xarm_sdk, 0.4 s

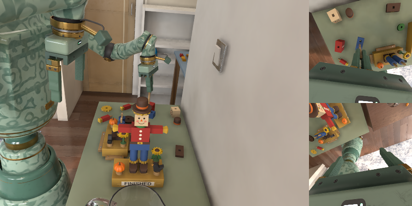R 361 -243 394, -9 0 -100, 0 -100 0, 110. L 504 223 190, 14 -4 -99, -26 -97 0, 6. Base. Camera 604 -717 635, -7 88 -48, 99 12 8
right.set_servo_cartesian([361.1, -243.2, 394.3, -179.9, 5.1, 0.1])
right.set_gripper_position(850)
left.set_servo_cartesian([504.2, 223.2, 189.8, 179.8, -8.1, -15.2])
left.set_gripper_position(49)
base.move(0.0, 0.0, 0.0)

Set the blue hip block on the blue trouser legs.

right.set_servo_cartesian([361.2, -243.1, 394.3, -179.9, 5.1, 0.1])
left.set_servo_cartesian([493.9, 201.0, 207.9, 179.9, -8.1, -26.2])
left.set_gripper_position(0)
